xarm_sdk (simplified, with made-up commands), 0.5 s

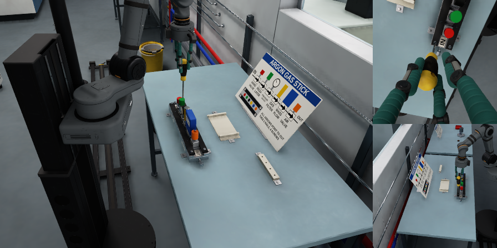R 355 363 230, 0 1 -100, -28 -96 -1, 37. Base. Camera 384 -911 846, -1 81 -59, 100 1 0
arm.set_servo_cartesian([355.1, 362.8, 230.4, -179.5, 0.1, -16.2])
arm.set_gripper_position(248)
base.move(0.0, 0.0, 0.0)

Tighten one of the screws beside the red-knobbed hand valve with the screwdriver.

arm.set_servo_cartesian([355.2, 361.6, 224.7, -179.5, 0.0, -16.3])
arm.set_gripper_position(189)
base.move(0.0, 0.1, 0.0)
